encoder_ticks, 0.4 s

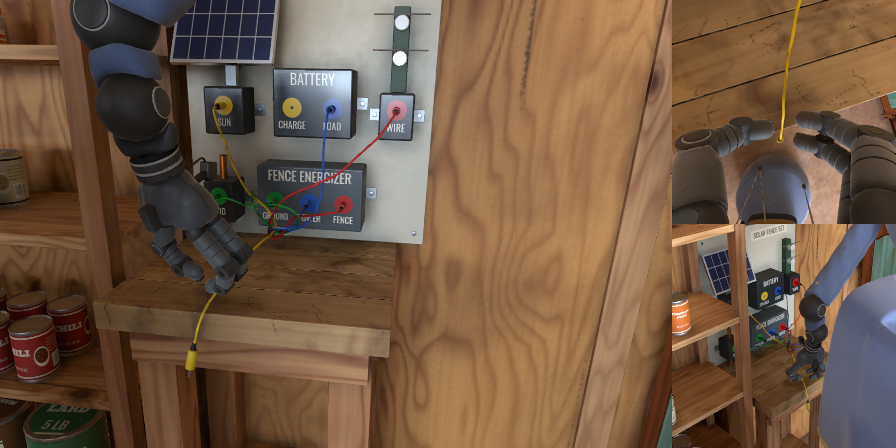R joints 109 8 -130 127 -58 -24 -67, 600 -3 817, 35 -2 -94, 1 -100 2, 23, tips 0 -23 158, 15 22 160, -15 23 160. Torso joints 675. Camera 159 -465 1093, 83 48 -29, 50 -86 2
3291,2135,564,3497,1390,1775,1280,23,0,-23,158,15,22,160,-15,23,160,675

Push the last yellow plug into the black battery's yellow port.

3242,2157,583,3472,1364,1751,1251,20,0,-22,158,15,20,160,-15,21,159,674
